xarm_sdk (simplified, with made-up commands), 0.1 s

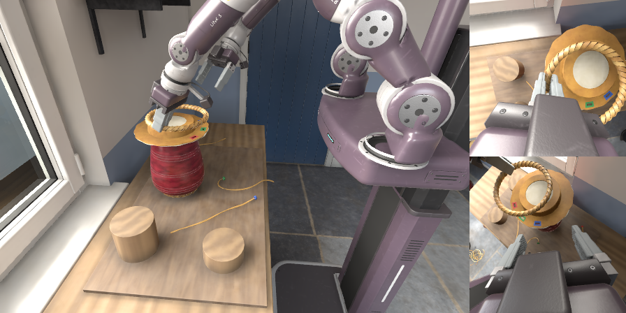R 506 -200 358, 44 50 -74, 74 -67 -1, 94. L 601 51 314, 43 -13 -89, -31 -95 -1, 13. Base. Camera 358 675 616, 5 -85 -53, -100 -8 2
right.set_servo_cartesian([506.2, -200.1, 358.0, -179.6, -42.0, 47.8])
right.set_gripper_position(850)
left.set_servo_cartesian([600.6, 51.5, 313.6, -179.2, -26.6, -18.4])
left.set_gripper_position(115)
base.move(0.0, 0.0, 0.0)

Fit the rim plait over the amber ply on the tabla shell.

right.set_servo_cartesian([506.3, -200.0, 357.9, -179.6, -42.0, 47.9])
left.set_servo_cartesian([641.6, 22.7, 305.2, -179.6, -27.6, -26.4])
left.set_gripper_position(4)
base.move(-0.1, 0.2, 0.0)
